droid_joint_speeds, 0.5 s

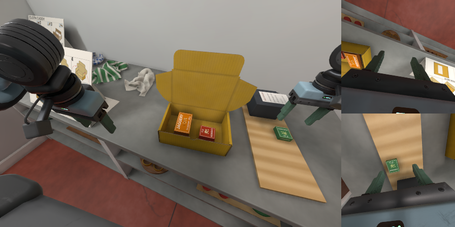R joints 136 41 -101 75 100 -90 32, 616 -296 903, 0 1 -100, -3 100 1, 73. L joints 125 67 -70 137 97 -101 70, 389 277 943, 18 0 -98, -1 100 0, 70. Torso joints 317. Base. Camera 220 22 1220, 68 19 -71, 27 -96 0

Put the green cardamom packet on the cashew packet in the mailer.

[-0.03, -0.05, 0.00, -0.28, -0.01, -0.01, -0.22, 0.34, 0.00, 0.00, 0.00, 0.00, 0.00, 0.00, 0.00, 0.36, 0.000, 0.000, 0.000, 0.000]
